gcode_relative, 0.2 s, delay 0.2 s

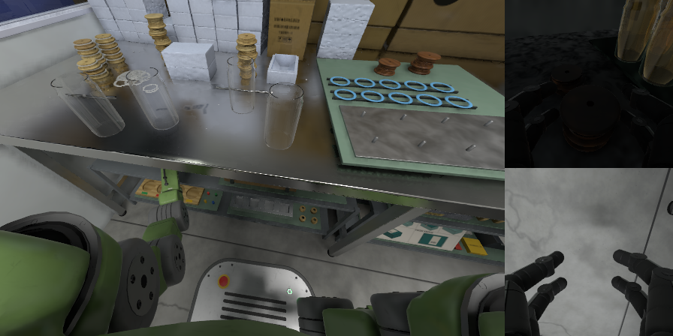R 111 -498 239, 0 0 -100, 100 8 0, 57, tips 18 -37 147, 18 37 147, -18 37 147, -18 -37 147. L 756 316 448, 85 -40 -34, -43 -90 0, 75, tips 18 46 147, 18 -45 147, -18 -45 147, -18 45 147. Base. Camera 106 10 1040, 61 8 -79, 13 -99 0

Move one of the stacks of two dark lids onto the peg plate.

T1 G91 G1 X0.0 Y0.0 Z0.0 A0.0 B0.0 C0.0 S57.5
T2 G91 G1 X0.0 Y0.0 Z0.0 A0.0 B0.0 C0.0 S51.5
T2 M100 (thumb) 0.0 -7.9 0.0
T2 M100 (index) 0.0 7.9 0.0
T2 M100 (middle) 0.0 7.9 0.0
T2 M100 (ring) 0.0 -7.9 0.0
